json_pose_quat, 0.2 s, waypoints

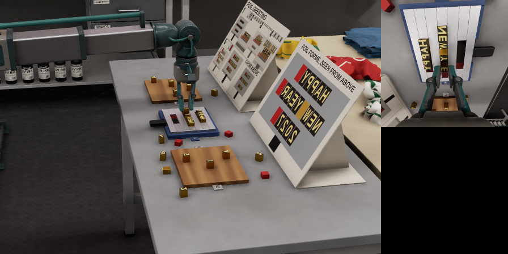R 860 25 54, 0 0 -100, -100 2 0, 17. Base. Camera 482 -1742 808, 20 89 -42, 98 -21 2
{"arm": {"position": [0.860, 0.025, 0.054], "rotation": [0.002, -0.702, 0.712, 0.000], "gripper": 0.017}, "base": [0.000, 0.000, 0.000]}

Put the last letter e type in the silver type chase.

{"arm": {"position": [0.860, 0.022, 0.050], "gripper": 0.007}}
